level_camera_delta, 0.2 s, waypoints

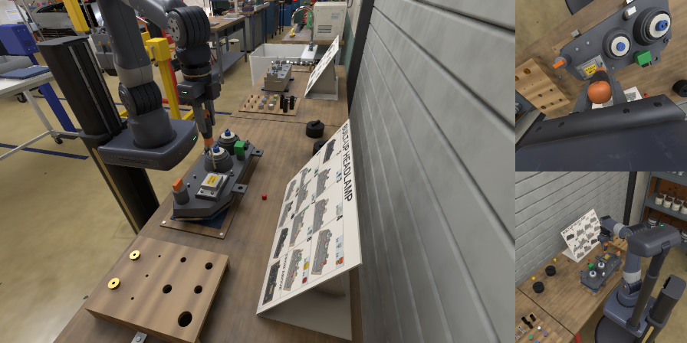R -145 296 576, 0 100 1, 41 0 91, 32. Base. Camera 1417, -2 63 78, 100 3 0

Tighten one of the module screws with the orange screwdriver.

R499499497500448500468 B500500500
